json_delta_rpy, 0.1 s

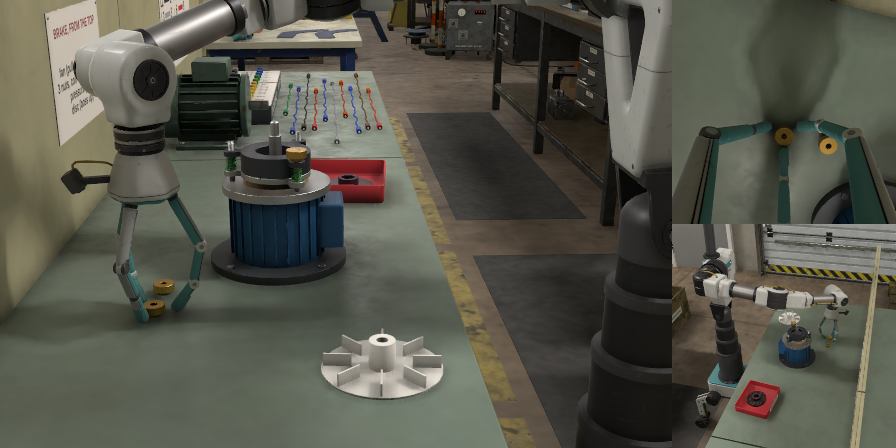R 650 20 14, 0 0 -100, -30 -95 0, 43, tips 0 -28 199, 24 14 200, -24 14 199. Base. Camera 429 1027 466, -1 -95 -32, -100 1 -1

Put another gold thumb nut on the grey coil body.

{"arm": {"grip": 0.23, "thumb": {"thumb_x": 0.0, "thumb_y": 2.0, "thumb_z": 0.0}, "index": {"index_x": -1.6, "index_y": -2.2, "index_z": 0.1}, "middle": {"middle_x": 2.1, "middle_y": -1.0, "middle_z": 0.1}}}
